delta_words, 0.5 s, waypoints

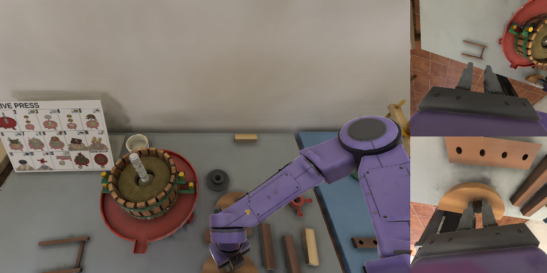R 75 678 65, 11 97 -23, 90 0 44, 19. L -460 393 146, 0 100 0, 98 0 17, 28. Base. Head 0 52. Camera 755, 0 79 62, 100 0 0

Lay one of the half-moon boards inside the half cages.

R left 46 up 142 away 54 cw 34 close 19 L right 0 B500500500 E500499
